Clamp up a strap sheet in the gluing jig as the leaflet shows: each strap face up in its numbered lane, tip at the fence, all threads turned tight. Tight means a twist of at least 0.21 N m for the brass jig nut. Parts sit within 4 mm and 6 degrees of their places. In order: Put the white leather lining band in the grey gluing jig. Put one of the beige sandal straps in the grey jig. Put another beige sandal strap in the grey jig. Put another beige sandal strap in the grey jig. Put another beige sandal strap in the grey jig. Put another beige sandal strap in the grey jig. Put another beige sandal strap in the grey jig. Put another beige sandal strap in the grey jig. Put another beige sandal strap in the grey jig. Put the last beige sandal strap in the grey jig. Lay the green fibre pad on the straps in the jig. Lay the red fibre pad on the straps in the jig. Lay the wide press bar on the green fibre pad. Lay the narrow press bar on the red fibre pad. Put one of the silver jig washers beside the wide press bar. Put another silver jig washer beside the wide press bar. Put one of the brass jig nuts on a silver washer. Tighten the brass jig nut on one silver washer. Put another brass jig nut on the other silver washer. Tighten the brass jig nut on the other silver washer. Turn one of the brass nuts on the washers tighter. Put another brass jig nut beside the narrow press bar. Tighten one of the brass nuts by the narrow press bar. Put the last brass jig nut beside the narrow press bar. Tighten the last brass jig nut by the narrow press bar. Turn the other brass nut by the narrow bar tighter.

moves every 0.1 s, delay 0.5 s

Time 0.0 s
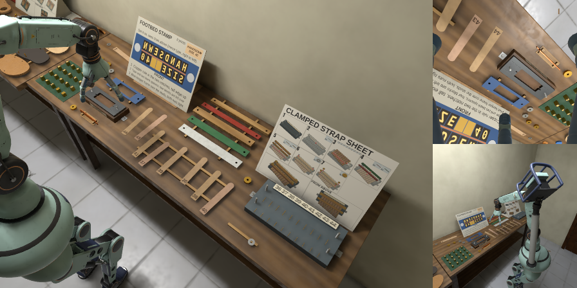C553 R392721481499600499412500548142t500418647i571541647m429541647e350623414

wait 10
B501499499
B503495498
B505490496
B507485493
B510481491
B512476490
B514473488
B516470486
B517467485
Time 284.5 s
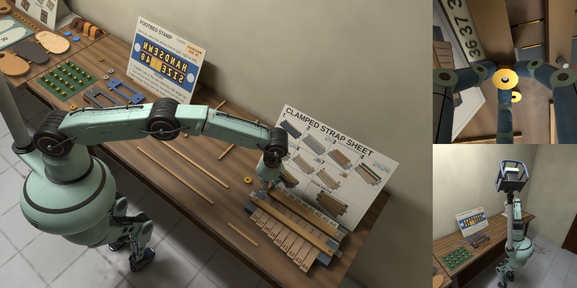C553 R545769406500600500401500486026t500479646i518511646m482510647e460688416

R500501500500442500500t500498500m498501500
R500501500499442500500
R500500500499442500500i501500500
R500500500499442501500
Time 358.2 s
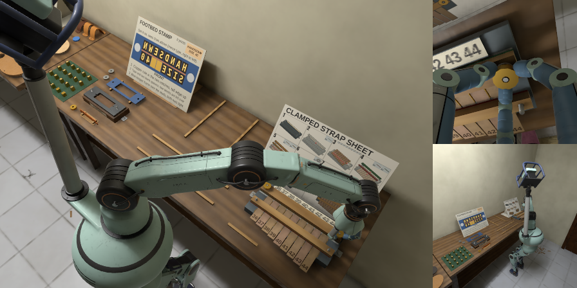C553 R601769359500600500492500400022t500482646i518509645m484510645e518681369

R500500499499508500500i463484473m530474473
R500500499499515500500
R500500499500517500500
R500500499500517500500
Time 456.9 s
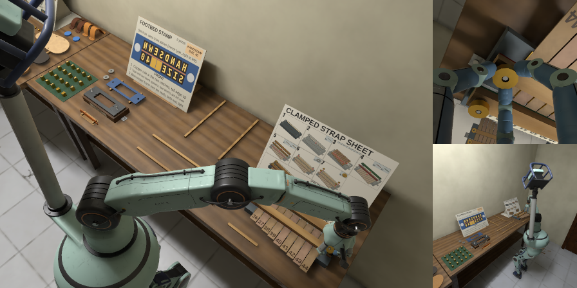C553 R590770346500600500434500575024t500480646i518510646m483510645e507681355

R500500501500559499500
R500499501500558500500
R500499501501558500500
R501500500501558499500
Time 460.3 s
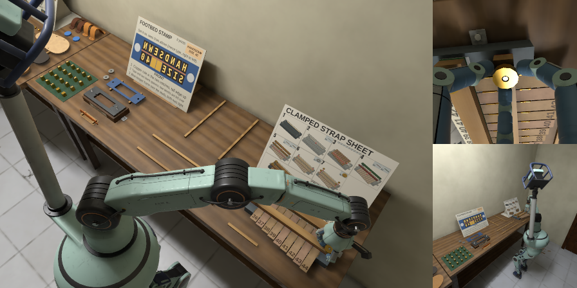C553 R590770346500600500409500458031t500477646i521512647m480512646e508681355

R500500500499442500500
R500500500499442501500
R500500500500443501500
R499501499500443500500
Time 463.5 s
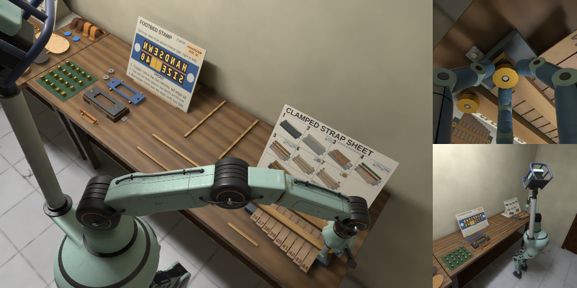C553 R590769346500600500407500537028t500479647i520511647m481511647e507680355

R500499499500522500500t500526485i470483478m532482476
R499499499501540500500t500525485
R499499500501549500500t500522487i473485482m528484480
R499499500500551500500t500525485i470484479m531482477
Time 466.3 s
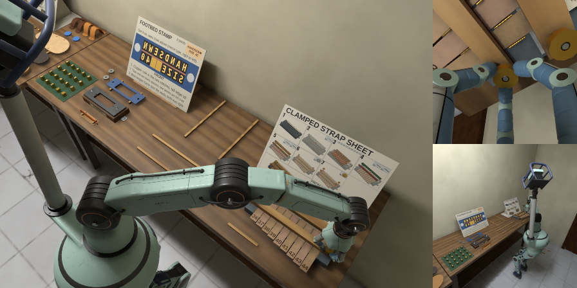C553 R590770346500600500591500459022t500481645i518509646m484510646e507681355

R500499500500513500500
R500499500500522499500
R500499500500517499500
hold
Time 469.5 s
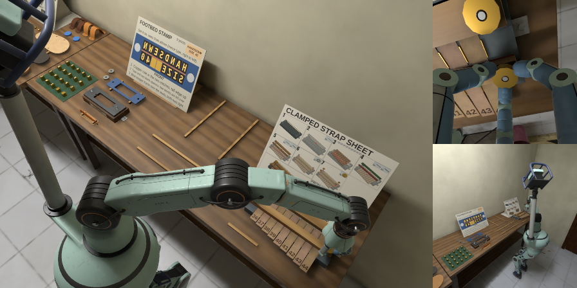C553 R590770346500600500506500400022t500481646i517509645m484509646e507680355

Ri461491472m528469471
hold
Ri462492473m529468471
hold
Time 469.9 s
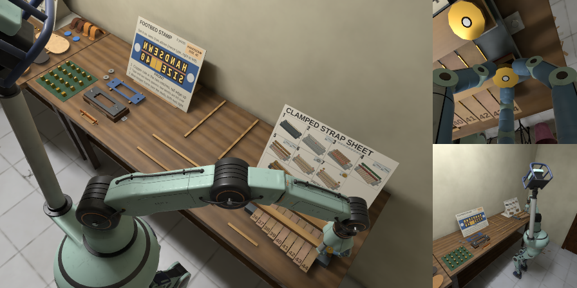C553 R590770346500600500481500402022t500481646i519506645m486513646e507681355

Rt501529482i462493474
hold
Rt501529482i462494474m529467470
hold
hold
Rt501529482m528466470
hold
Rt501529482i462495475
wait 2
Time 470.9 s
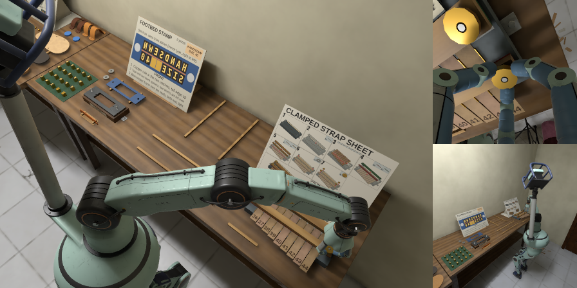C553 R590770346500600500479500402022t500481646i517507645m484512646e508681355

Rt501529482i462496475m528465469
hold
hold
hold
Rt501529482i462497476m528464469
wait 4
R498500500500502500500
Rt501530482i469490479m527464469
Ri495476490m536491474
Rt500523487i508487505m525504489
Rt500521489i507491506m522504491
Rt500513493i509498506m514506496
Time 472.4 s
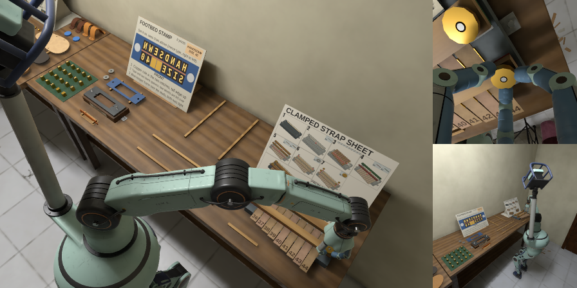C553 R590770347499600500479500402019t500482645i491515634m483497643e507681355

R500500494t500499497i522507510m498515503
Rt500484502i532513513m485523508
Rt500485502i533516513m482525509
Rt500488501i533515510m481527508
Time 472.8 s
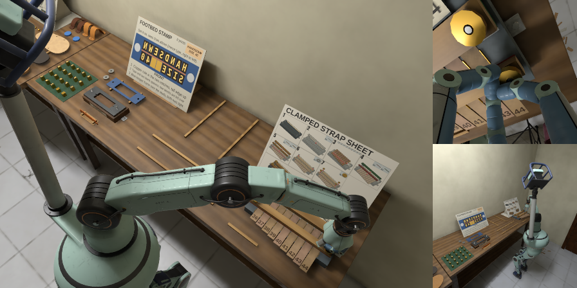C553 R590770348500600500478500402009t500486645i491502634m491488638e508681356

Rt500496500i531514508m486519504
Ri531515508m497507501
Ri530515508m503500500
Ri500501501m505496499
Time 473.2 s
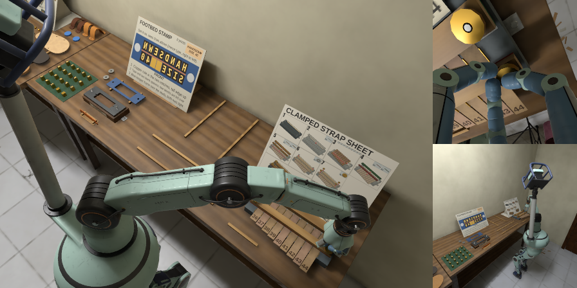C553 R590768347500600500478500403021t500475647i508506640m480502644e507680355

Ri488495499
Ri485493498
hold
hold
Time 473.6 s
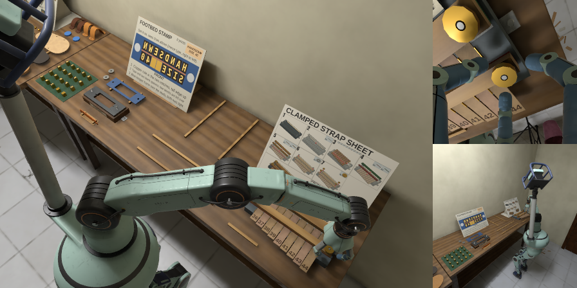C553 R590770346500600500478500403056t500470647i539521648m471518647e508681355

hold
R500500500500477500500
R500500500500455500500
R500500500499448500500
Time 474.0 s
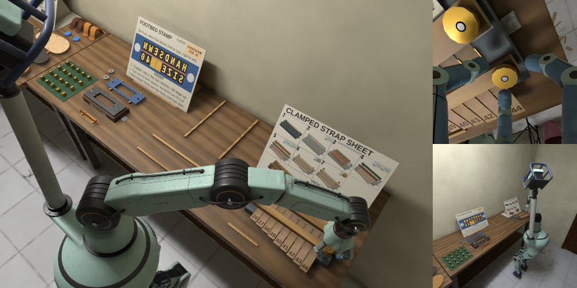C553 R590770346500600500478500402045t500470647i527516647m474515646e508681355

R500500500499447500500
R500500500500446500500
R499500499500446500500
R500500500499447500500
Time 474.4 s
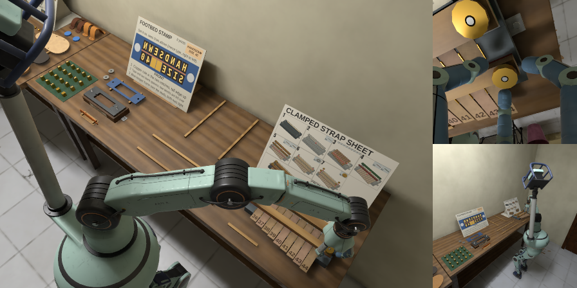C553 R590770346500600500511500401044t500470647i526515647m474515646e508681355

R500500500499447501500
R500500500499446501500
R500500500500446500500
R500500500500447500500
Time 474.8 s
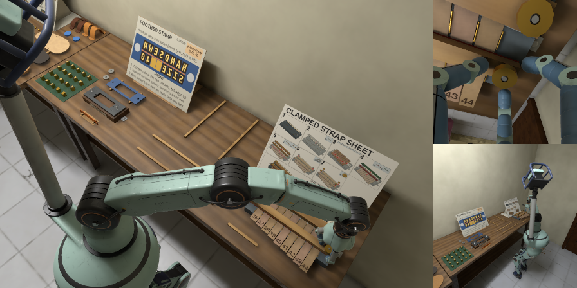C553 R590770346500600500580500440044t500470647i526515647m474515646e507680355

R500500500499451500500
R500500500499469500500
hold
hold
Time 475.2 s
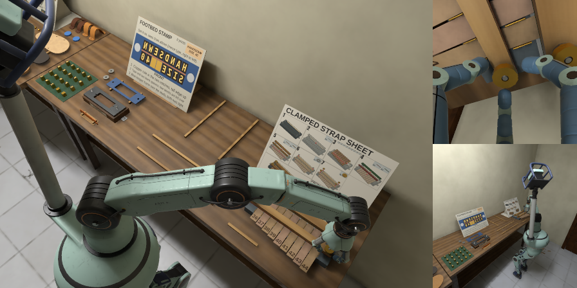C553 R590770346500600500598500518044t500470647i526515647m474515646e507680355

hold
Rt500512500i490494500m510494500
hold
R500500501i490494500m510494500
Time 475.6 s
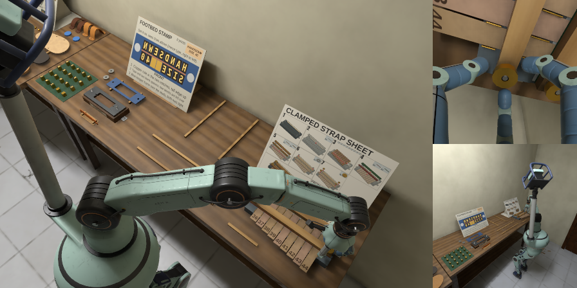C553 R590770346500600500579500561044t500470647i526515647m474515646e507680355

R500500501500501500500t500506497i490494495m509495496
Rt500516491i479487486m520489487
R500500500500501500500t500524485i471481477m529484478
Rt500526484i471481478m530483477
R500499500500503500500t500527483i470481476m531482475
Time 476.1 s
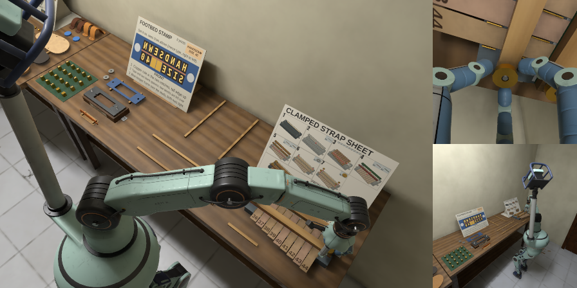C553 R590770346500600500579500561028t500479647i520512648m481511647e507680355

R500499500501512500500t500527483i469480475m532481474
R500499501501520500500t500525485i471482478m529482477
R500498501500515500500t500526484i470482477m529480476
Rt500527483i467483475m529478475
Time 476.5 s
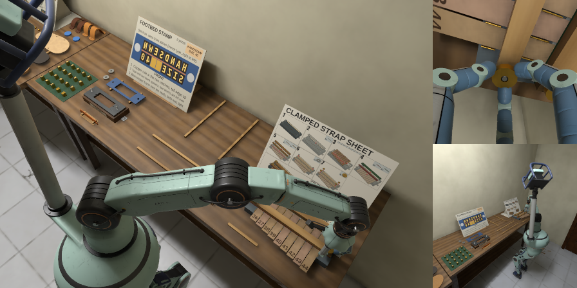C553 R590770346500600500580500560022t500481646i516510645m483509645e507680355

Ri465484475m527477476
Ri465485475m527476476
hold
hold
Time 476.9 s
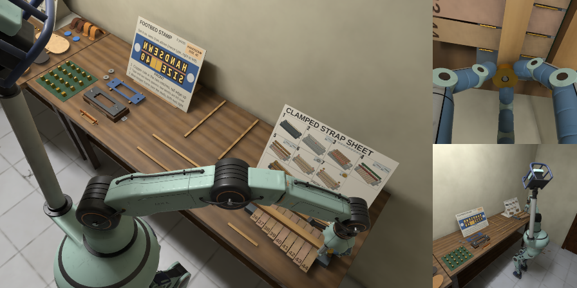C553 R590770346500600500590500543022t500481645i519508645m486512645e508681355

Ri465486475m526475476
hold
hold
Rm526474475
hold
hold
Ri464487474m525474475
hold
hold
Ri464487475m525473475
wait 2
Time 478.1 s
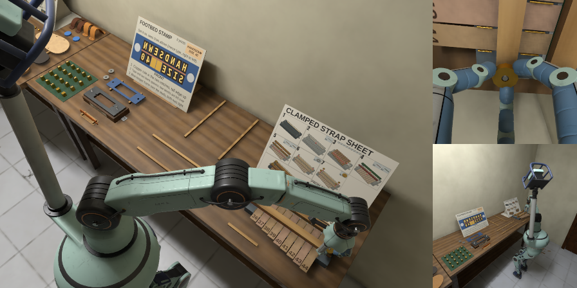C553 R590770346500600500590500543022t500481645i518508645m485510645e508681355

hold
Ri464488475m525472475
hold
hold
R499498501500504500500
R499498501500506500500t501528483m524471475
hold
Rt501528483i464489476
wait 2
Rt501528483i464490476m524470474
hold
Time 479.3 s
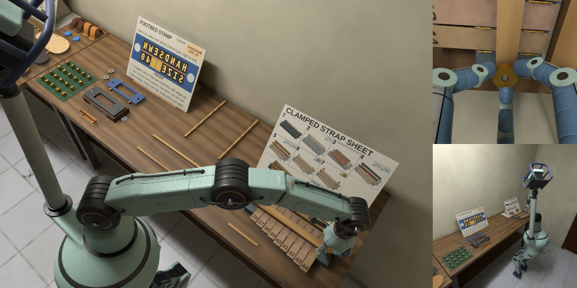C553 R590770346500600500592500539022t500481645i518508645m485510645e508681355

hold
hold
Rt501528483i464491476m524469474
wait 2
Rt501522488i472489483m521475480
Rt500508497i489497496m508492496
Rt500499500i501501500m499500500
R499499501500502500500t500497500i502502500m497501500
Rt500495500i504503500m496501500
Rt500493500i506505500m492502500
R500500500i505505501m491502501
Rm494502501
hold
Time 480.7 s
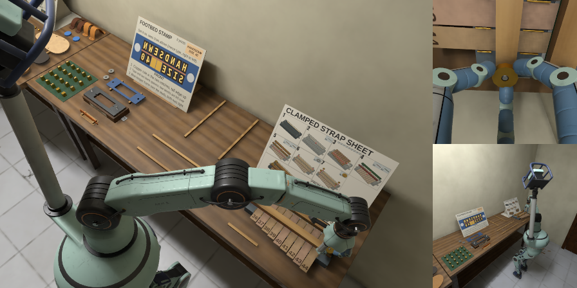C553 R590770346500600500592500539026t500479646i520509646m484512646e507681355

hold
Rt500499501
hold
hold
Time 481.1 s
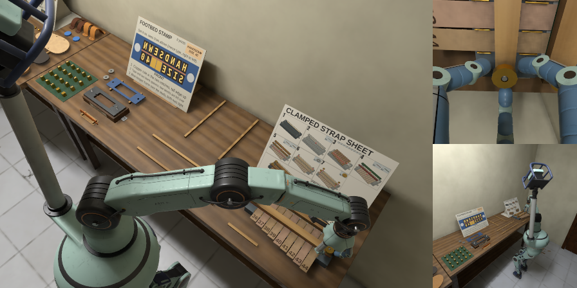C553 R590769346500600500593500538040t500472646i525513646m476514646e507681355

R500493500t500501500
R499485501
R492481507500499500500m501500500
R482481515500497500500
R470487526500490500500
R460495534500483500500
R455499537500479500500
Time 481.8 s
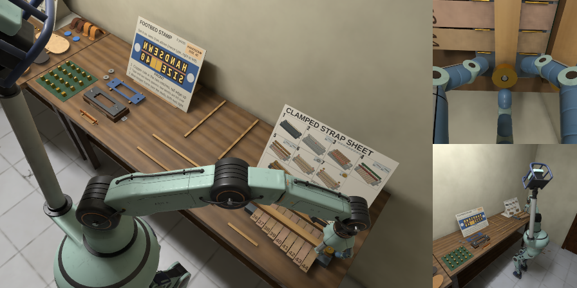C553 R590768346500600500593500538043t500471647i526514647m474515647e507679355

R455500537500477501500
R455500537500476501500
R455500538500476501500
R454500538500476501500
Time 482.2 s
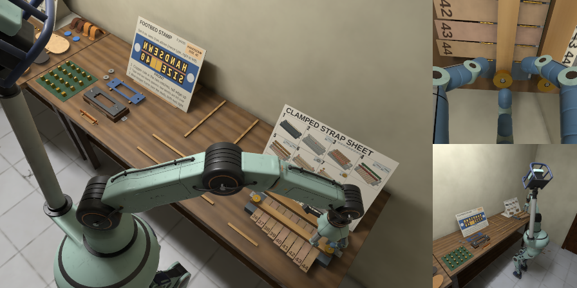C553 R580761355500600500588500547042t500471647i525514647m475515647e498662362

R455500537500477501500
R458500536500481501500
R461501533500485501500
R471502524500492501500
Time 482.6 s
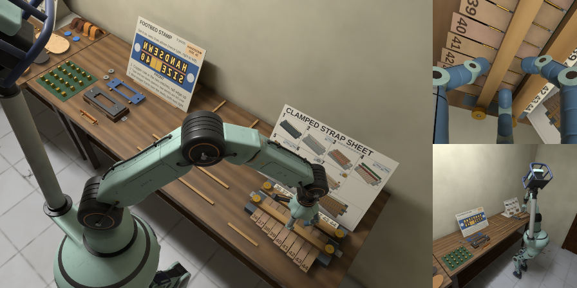C553 R560761371501600500566499575042t500471647i526514647m475515647e486647371

R482502515
R492502507501500501500
R498501502
hold
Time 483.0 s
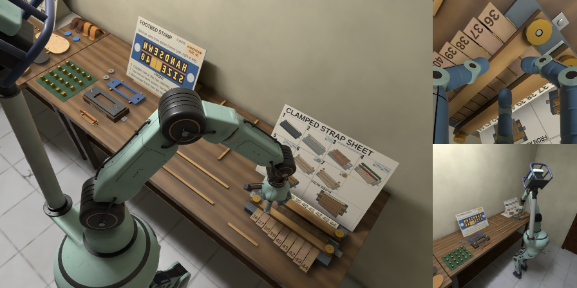C553 R541761387501600500539500592042t500471647i526514647m475515647e475639379

R500500500
R500501500500501500500
R500505500500508500500
R501510500500516500500
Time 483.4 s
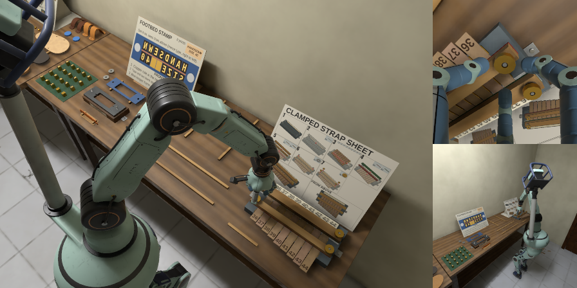C553 R534762393500600500535500594042t500471647i526514647m475515647e473638380

R501512500500516500500
R500512500500512500500
R500510500500506500500
R500508500
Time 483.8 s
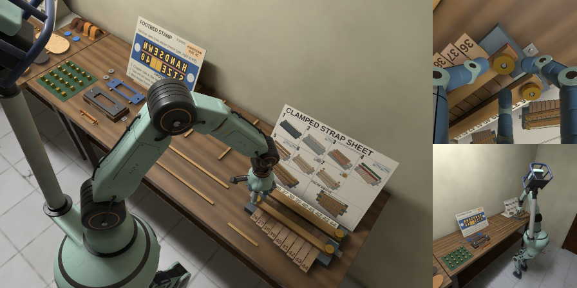C553 R534762393500600500537500593042t500471647i526514647m475515647e473638380

R500505500
hold
hold
hold
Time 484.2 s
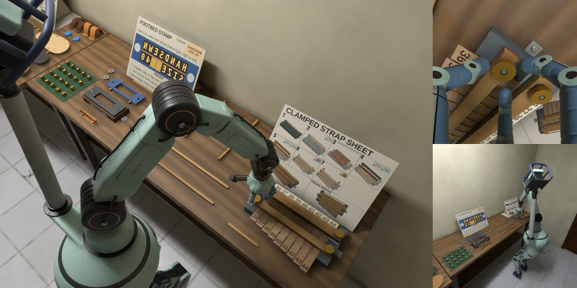C553 R534767393500600500556500583042t500471647i526514647m475515647e476641381

R500500500500501500500t500512500i490494500m510494500
hold
R500500499t500503500i497499500m502498500
Rt500507496i491495495m510493494
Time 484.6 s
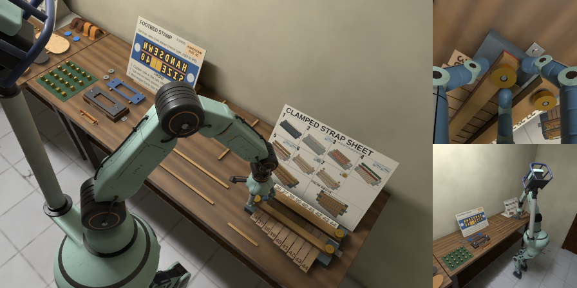C553 R534769393500600500556500583042t500471647i526514647m475515647e477641381

R501500500500501500500t500517490i479488486m522485485
Rt500527484i469482476m532479475
R500499500500501500500t500524486i472484480m527484481
R500499500500505500500t500524486i471484480m527484481
R500498500500522500500t500524486i471483479m528483480
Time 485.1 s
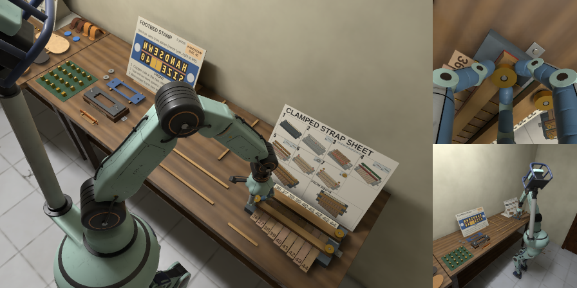C553 R534769393500600500556500583029t500478647i519511647m481513647e477641381

R500498500500540500500t500525485i470483478m528482479
R500499500501548500500i469484477m527481479
R500499501501549500500t500526484i467484476m527480478
R500498501500550500500t500527484i466484475m528479477
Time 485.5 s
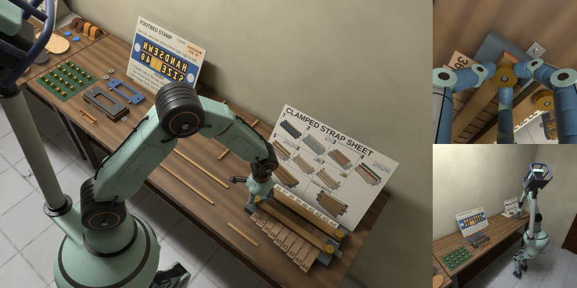C553 R534769393500600500558500581022t500480645i517509645m485511645e477641381

R500498501500550500500
R500499501501550499500
R501499501501550499500
R501498501500550500500
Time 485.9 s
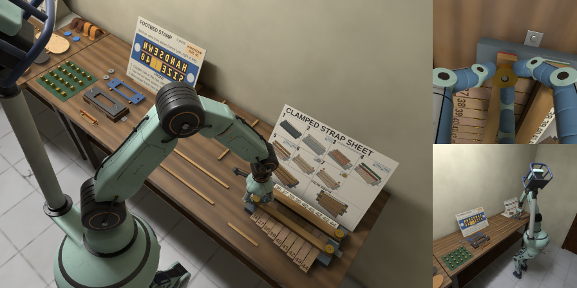C553 R534769392500600500594500535022t500481645i518508645m486512644e477641381

R501498501500546500500
R501499501501529500500
hold
Ri465485474m527477477
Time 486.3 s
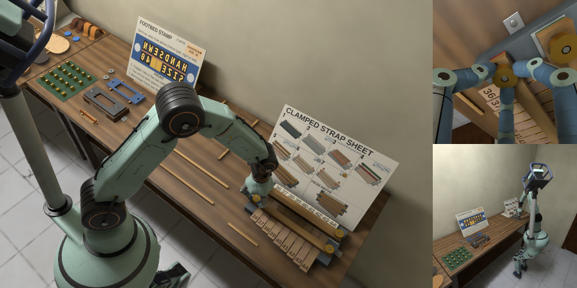C553 R534769392500600500592500461022t500481645i518508645m486512644e477641381

hold
R501498501500501499500
R501498501500506499500
R501498501500512500500
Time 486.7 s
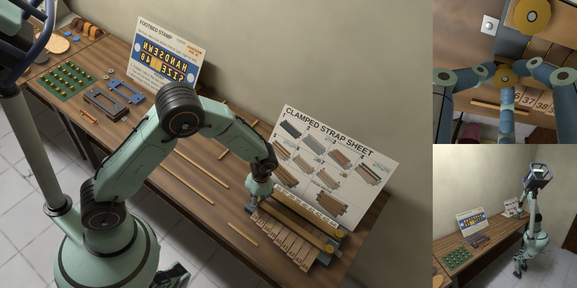C553 R534769392499600500559500419022t500481645i518508645m486512644e477641381

R501498501500514500500
R501498501500513500500
R501498501500509499500t501527483i465486474m526476477
hold
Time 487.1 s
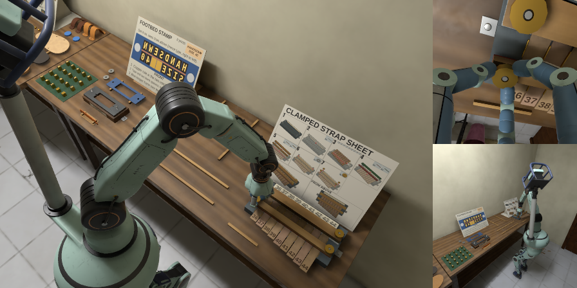C553 R534769393500600500557500418022t500481645i518508645m486512644e477641381

hold
R501498500500508500500
R501498500500515500500
R501498501500518500500
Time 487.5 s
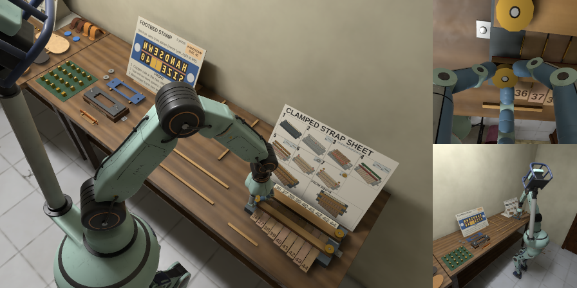C553 R534769393500600500541500409022t500481645i518508645m486512644e477641381

R501498501501518500500
R501498500501511500500
R501498500500504499500
hold
